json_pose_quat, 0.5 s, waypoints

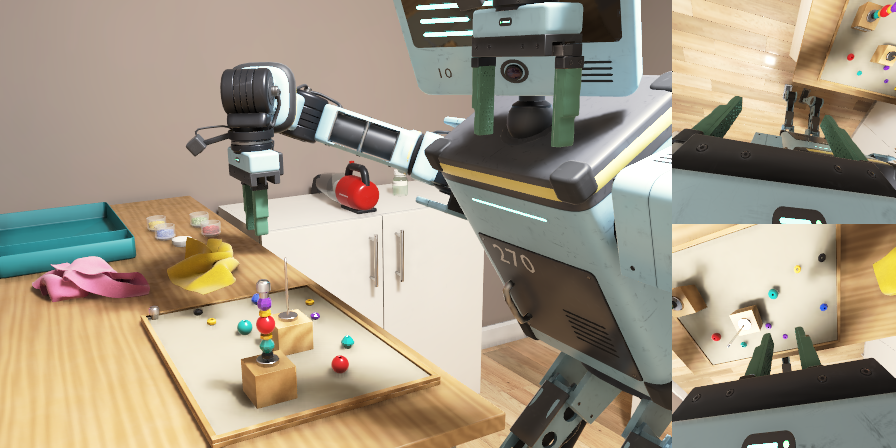R 509 -203 182, -1 0 -100, 0 -100 0, 31. L 362 237 362, 0 0 -100, 0 -100 0, 110. Base. Camera 835 784 445, -41 -88 -25, -90 43 -3
{"right": {"position": [0.509, -0.203, 0.182], "rotation": [0.002, 1.000, 0.000, -0.003], "gripper": 0.031}, "left": {"position": [0.362, 0.237, 0.362], "rotation": [0.001, 1.000, 0.001, 0.000], "gripper": 0.110}, "base": [0.000, 0.000, 0.000]}

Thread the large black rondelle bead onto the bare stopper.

{"right": {"position": [0.589, -0.304, 0.054], "rotation": [0.004, 1.000, 0.000, -0.002]}}
